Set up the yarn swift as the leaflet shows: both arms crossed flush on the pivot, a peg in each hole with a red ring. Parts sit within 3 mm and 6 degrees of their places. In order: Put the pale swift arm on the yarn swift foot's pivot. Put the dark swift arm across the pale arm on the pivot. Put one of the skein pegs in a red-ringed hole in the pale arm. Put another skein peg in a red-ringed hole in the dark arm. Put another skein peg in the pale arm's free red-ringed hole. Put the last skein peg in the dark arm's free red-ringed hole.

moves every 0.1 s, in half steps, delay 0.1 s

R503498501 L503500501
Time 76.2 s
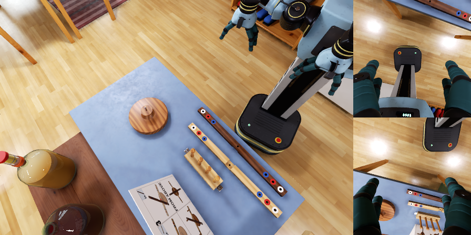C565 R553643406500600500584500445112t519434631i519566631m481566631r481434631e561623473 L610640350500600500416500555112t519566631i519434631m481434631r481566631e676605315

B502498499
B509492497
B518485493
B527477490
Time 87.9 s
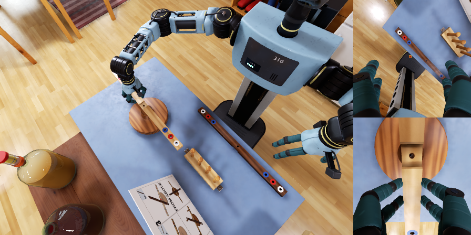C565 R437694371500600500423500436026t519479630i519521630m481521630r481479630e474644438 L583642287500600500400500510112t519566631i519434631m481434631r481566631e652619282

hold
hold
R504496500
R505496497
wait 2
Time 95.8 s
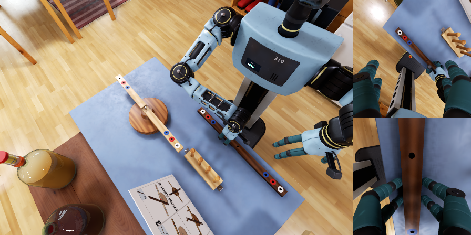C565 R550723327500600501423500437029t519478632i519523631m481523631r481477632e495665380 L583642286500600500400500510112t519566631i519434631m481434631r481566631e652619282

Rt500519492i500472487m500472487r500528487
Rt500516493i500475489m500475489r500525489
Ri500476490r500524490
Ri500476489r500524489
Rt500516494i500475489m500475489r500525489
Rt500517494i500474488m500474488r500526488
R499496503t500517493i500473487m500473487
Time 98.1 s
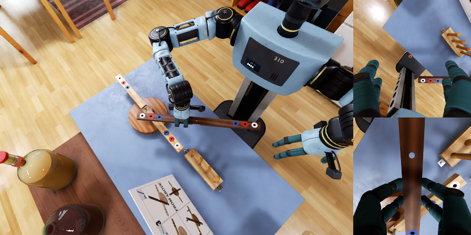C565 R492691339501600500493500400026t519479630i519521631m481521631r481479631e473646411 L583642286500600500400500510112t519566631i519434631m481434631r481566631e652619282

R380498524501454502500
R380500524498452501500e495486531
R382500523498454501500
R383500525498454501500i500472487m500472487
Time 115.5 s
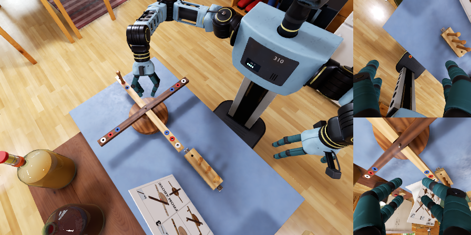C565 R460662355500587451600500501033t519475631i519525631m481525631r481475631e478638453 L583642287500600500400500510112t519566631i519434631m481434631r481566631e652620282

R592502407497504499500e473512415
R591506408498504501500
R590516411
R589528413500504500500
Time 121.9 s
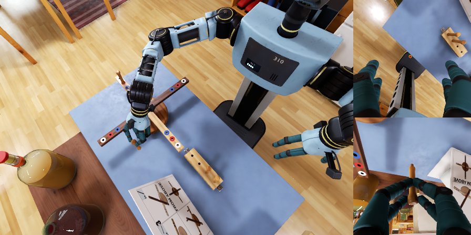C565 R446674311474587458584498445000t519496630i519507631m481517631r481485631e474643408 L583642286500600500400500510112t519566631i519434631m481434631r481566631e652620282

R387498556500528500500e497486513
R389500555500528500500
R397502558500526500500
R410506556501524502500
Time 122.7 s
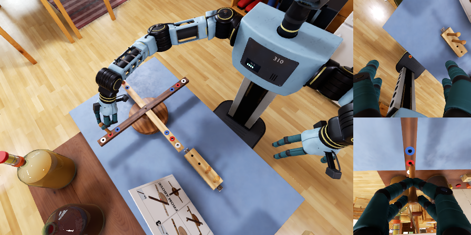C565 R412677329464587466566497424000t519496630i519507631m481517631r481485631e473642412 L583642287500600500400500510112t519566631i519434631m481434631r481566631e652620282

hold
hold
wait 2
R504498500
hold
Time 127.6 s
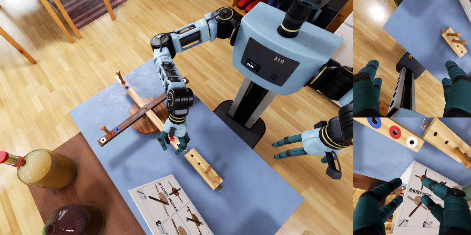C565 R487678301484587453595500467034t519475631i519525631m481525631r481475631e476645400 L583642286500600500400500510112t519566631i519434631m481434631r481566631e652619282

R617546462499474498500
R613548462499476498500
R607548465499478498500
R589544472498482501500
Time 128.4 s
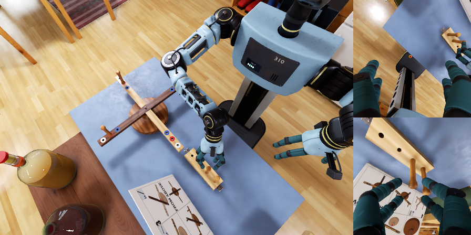C565 R521693289496587450600500491034t519475631i519525631m481525631r481475631e487653383 L583642286500600500400500510112t519566631i519434631m481434631r481566631e652619282

R501500502
hold
hold
R500510504
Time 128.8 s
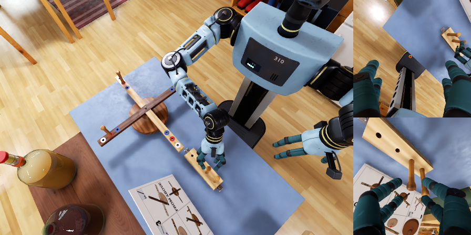C565 R522694289496587450600500492034t519475631i519525631m481525631r481475631e487654383 L583642286500600500400500510112t519566631i519434631m481434631r481566631e652619282

R500522504
R500532504
R499532503t500505500i500494500m500495500r500505500
R499526503
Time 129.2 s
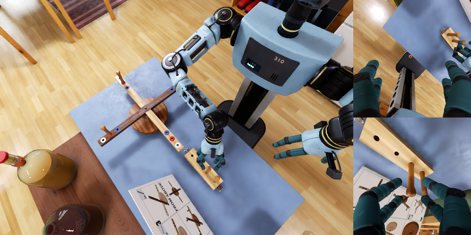C565 R522698289496587450600500492033t519475631i519525631m481525631r481475631e487655384 L583642286500600500400500510112t519566631i519434631m481434631r481566631e652619282

R499518503t500505500m500495500
Rt500505500i500494500m500495500r500505500
Rt500505500i500494500m500495500r500505500
Rt500505500i500494500m500495500
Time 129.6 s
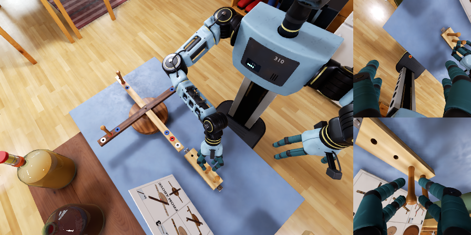C565 R522701289496587450600500492020t519482631i519518631m481519631r481481631e488657384 L583642286500600500400500510112t519566631i519434631m481434631r481566631e652619282

Rt500505500i500494500m500495500r500505500
Rt500505500i500494500m500501500r500499500
Rt500505500i500494500m500501500r500499500
Rt500505500i500494500
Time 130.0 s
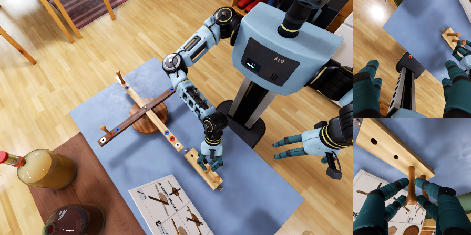C565 R522701289496587450600500492007t519488631i519511631m481517632r481482631e488657384 L583642286500600500400500510112t519566631i519434631m481434631r481566631e652619282

Rt500505500i500494500
Rt500505500r500501500
Rt500501500i500497499m500497499r500503499
Rt500505498i500492496m500490497r500510497
Rt500503500i500498499m500494500r500506500
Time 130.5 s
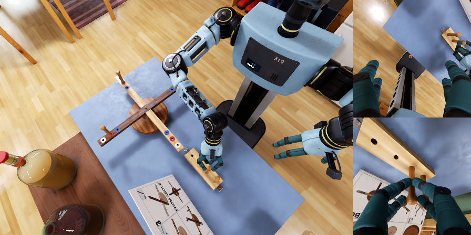C565 R521701289496587450600500492000t519493631i519506632m481517631r481482631e488657384 L583642286500600500400500510112t519566631i519434631m481434631r481566631e652619282

Rt500504499i500494498m500495499r500505499
R500500504t500508497i500488495m500490496r500510496
R498500505t500511494i500482491m500484493r500517493
Rm500484493
hold
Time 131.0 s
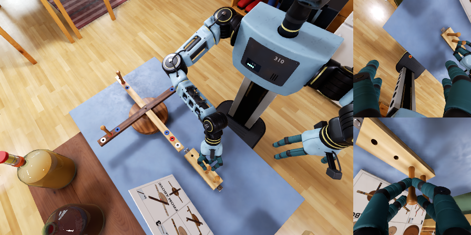C565 R521701289496587450600500492000t519494631i519505632m481515631r481484631e488657384 L583642286500600500400500510112t519566631i519434631m481434631r481566631e652619282

hold
R499492503
R499484503
R497468504e496480496
R493452508
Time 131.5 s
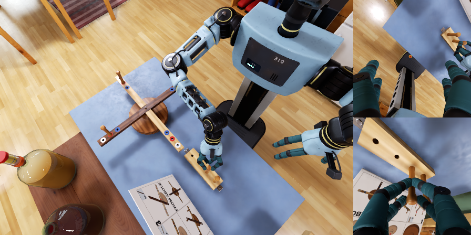C565 R521700289496587450600500492000t519495631i519505632m481515631r481484631e487656384 L583642286500600500400500510112t519566631i519434631m481434631r481566631e652619282

R478430522
R461412537
R445400552
R436400561
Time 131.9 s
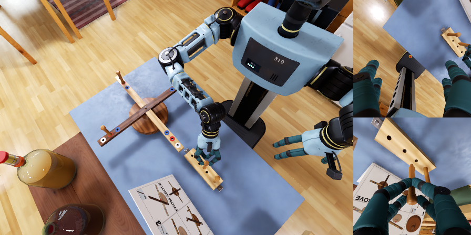C565 R517687293496586450600500491000t519495631i519505632m481515631r481484631e484651387 L583642286500600500400500510112t519566631i519434631m481434631r481566631e652620282

R424424571
R413454581
R404480590
R400494595502500499500
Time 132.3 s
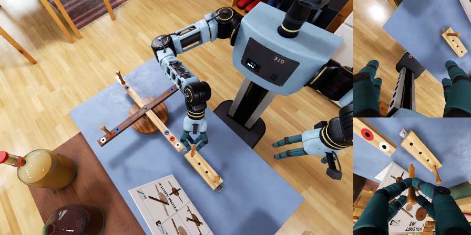C565 R503675306496586450600500492000t519495631i519505632m481515631r481484631e476646399 L583642286500600501400500510112t519566631i519434631m481434631r481566631e652620282

R400502592
R410508585e487494605
R434514564
R460520540
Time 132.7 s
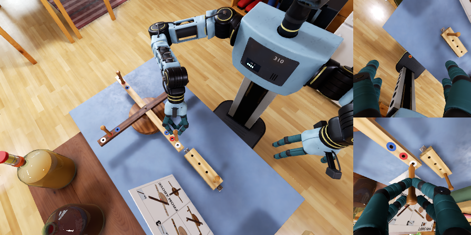C565 R486675321496586450600499492000t519494631i519505632m481515631r481484631e472646419 L583642287500600500400500510112t519566631i519434631m481434631r481566631e652620282

R480518519
hold
hold
hold
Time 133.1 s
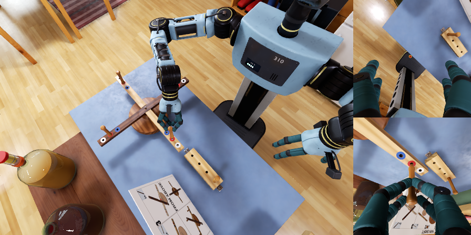C565 R482678325496587450600500492000t519495631i519505632m481515631r481484631e472646426 L583642286500600500400500510112t519566631i519434631m481434631r481566631e652620282

hold
R502502499
R502504495
R502506495
R501508497
R501512502
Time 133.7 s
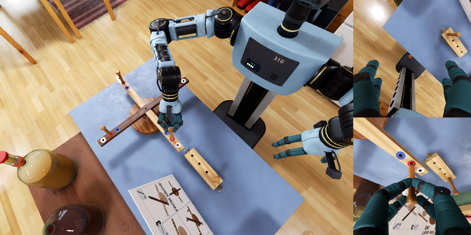C565 R482679324496587450600500492000t519495631i519505632m481515631r481484631e472646425 L583642286500600500400500510112t519566631i519434631m481434631r481566631e652620282

R502516504
R502516504
R501516502
R501514502
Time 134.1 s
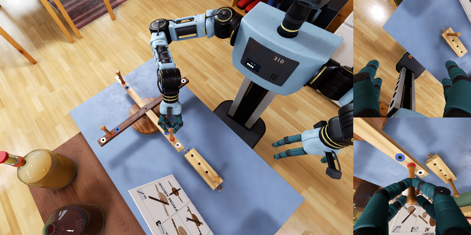C565 R482681324496587450600500492000t519495631i519505632m481515631r481484631e472647426 L583642287500600500400500510112t519566631i519434631m481434631r481566631e652620282

R501510502
R501506502
hold
hold
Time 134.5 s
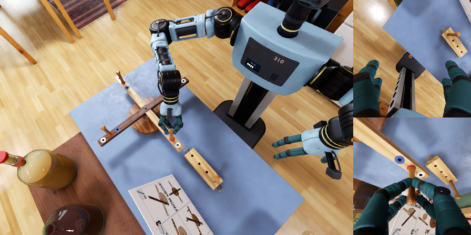C565 R482683324496587450600500492000t519495631i519505632m481515631r481484631e472648426 L583642286500600500400500510112t519566631i519434631m481434631r481566631e652620282

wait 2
Rt500507496i500486492m500487494r500513494
Rt500497499i500499497m500495498r500505498
Rt500487500i500512499m500504499r500497499
Rt500485500i500517500m500506500r500495500
Rt500488501i500515501m500506500r500495500
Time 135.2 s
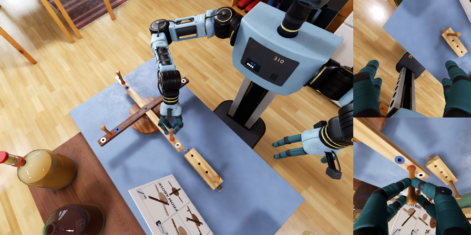C565 R482684324496587450600500492000t519490630i519507630m481516631r481483631e472648426 L583642286500600500400500510112t519566631i519434631m481434631r481566631e652620282

hold
hold
Rt500499500i500502500
R501488502t500496500i500504500m500503500r500497500
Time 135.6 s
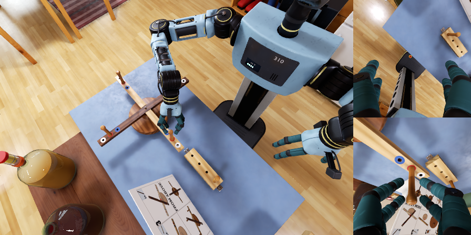C565 R482684324496587450600500492026t519479631i519521631m481522631r481478631e472648426 L583642286500600500400500510112t519566631i519434631m481434631r481566631e652620282

R503470501
R510442493500496500500
R522418480500490500500
R542418459500478500500
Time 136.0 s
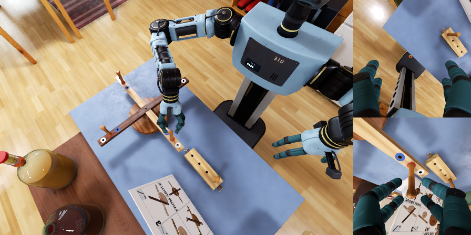C565 R483679324496587450600500492033t519475631i519524631m481524631r481476631e472647425 L583642287500600500400500510112t519566631i519434631m481434631r481566631e652620282

R563440438500466500500
R579468421500458500500
R586486413498456501500e521494398
R588496412498456501500e528494399
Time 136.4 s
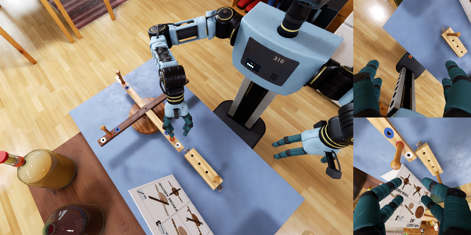C565 R492668314505587451600499510034t519475631i519525631m481525631r481475631e473644411 L583642287500600500400500510112t519566631i519434631m481434631r481566631e652620282

R588498412498456501500e535492400
R586512413498456501500
R582532417497458499500
R574560425497462499500
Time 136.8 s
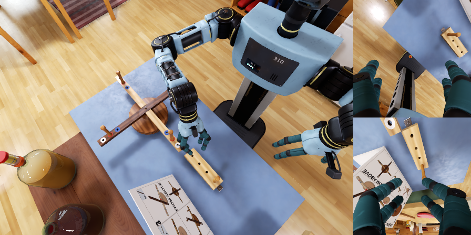C565 R508668297518587455593500537034t519475631i519525631m481525631r481475631e479642393 L583642286500600500400500510112t519566631i519434631m481434631r481566631e652620282

R565584434497466499500
R557596443496470502500
R551598450496474502500
R539584463498480501500
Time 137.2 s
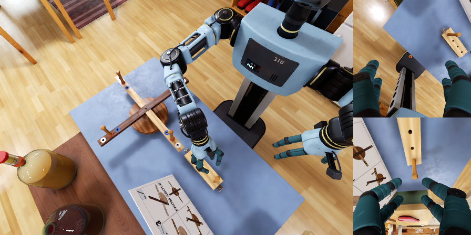C565 R520681284529587460582499557034t519475631i519525631m481525631r481475631e488648380 L583642286500600500400500510112t519566631i519434631m481434631r481566631e652620282

R526564476498486501500
R513540489
R504522498
hold
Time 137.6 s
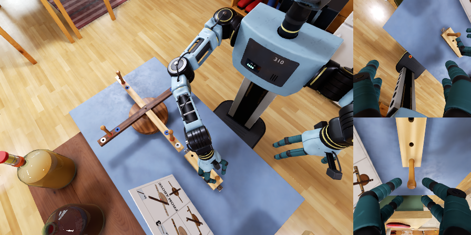C565 R526693278532587463576500565034t519475631i519525631m481525631r481475631e494653374 L583642286500600500400500510112t519566631i519434631m481434631r481566631e652620282

hold
hold
R499508503
R498520505
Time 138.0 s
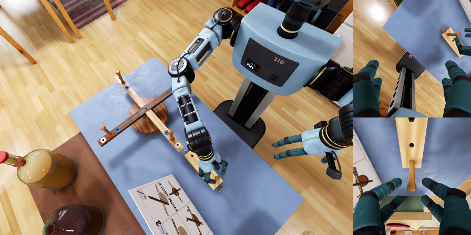C565 R526694278532587462576500565034t519475631i519525631m481525631r481475631e495653374 L583642286500600500400500510112t519566631i519434631m481434631r481566631e652620282

R498528505
R498532505t500505500i500495500m500495500r500504500
R499526503
R499518503t500505500i500495500r500504500
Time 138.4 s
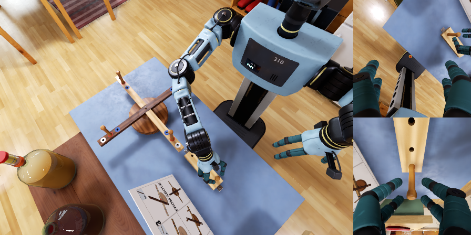C565 R526699279532587462576500565030t519477631i519523631m481523631r481477631e495655375 L583642286500600500400500510112t519566631i519434631m481434631r481566631e652620282

Rt500505500i500495500m500495500r500504500
Rt500505500i500495500m500496500r500504500
Rt500505500i500495500m500496500r500504500
Rt500505500i500495500m500496500r500504500
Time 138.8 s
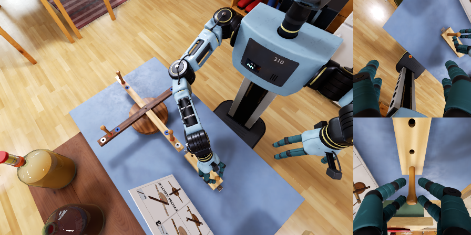C565 R526701279532587462576500565018t519483631i519517631m481518631r481481631e495656375 L583642286500600500400500510112t519566631i519434631m481434631r481566631e652620282

Rt500505500i500495500m500500501r500499500
Rt500505500i500495500m500501500r500499500
Rt500505500i500495500
Rt500505500i500495500
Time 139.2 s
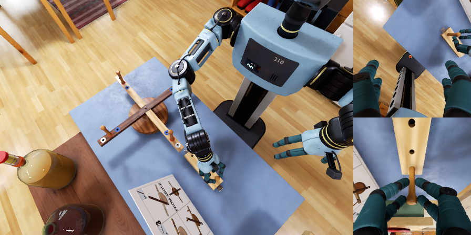C565 R526701279532587462576500565007t519489631i519512631m481518632r481481631e495656375 L583642286500600500400500510112t519566631i519434631m481434631r481566631e652620282

Rt500505500i500495500
Rt500505500i500495500
Rt500502499i500497499m500496499r500504499
R501498502t500502500i500496500m500495500r500505500
R501492502m500495500
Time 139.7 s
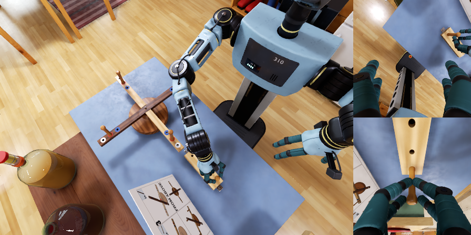C565 R526701279532587462576500565000t519494632i519508632m481518631r481481631e495656375 L583642286500600500400500510112t519566631i519434631m481434631r481566631e652620282

R500484504t500504499i500494498m500496499r500504499e497486499
R499470507t500508496i500489494m500490496r500510496
R496458515t500512494i500483491m500484493r500516493
R486446540499498498500i500483491m500484493
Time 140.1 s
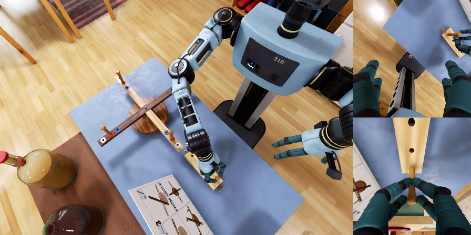C565 R526699279532587462576500565000t519494632i519506632m481516631r481483631e494655375 L583642286500600500400500510112t519566631i519434631m481434631r481566631e652620282

R475440571499496498500t500511494i500484491
R465438596
R459436607500496500500
R459438612502494499500
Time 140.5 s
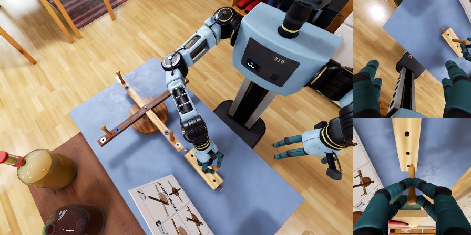C565 R522689289533586462576501566000t519495631i519506631m481515631r481484631e486652384 L583642286500600501400500510112t519566631i519434631m481434631r481566631e652620282

R460440613502494499500t500510495
R461448615502494499500e456482596
R459458619502494499500e463484601
R456472622502492499500e470488611
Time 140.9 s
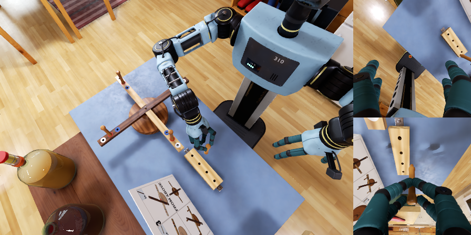C565 R515678308533586462574501567000t519496631i519506631m481515631r481484631e477650401 L583642286500600501400500510112t519566631i519434631m481434631r481566631e652620282

R455484625504492498500e479490615
R456494627504492498500
R456496627
R456500627502494499500
